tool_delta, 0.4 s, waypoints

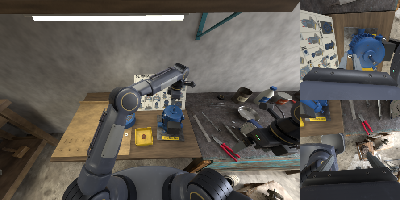R 372 404 132, 0 100 0, 100 0 3, 104. L 148 501 457, 0 100 0, -10 0 -99, 16. Base. Camera 1575, 0 73 69, 100 0 0

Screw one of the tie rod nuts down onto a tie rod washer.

R500500500 L500500500500500397500 B500500500
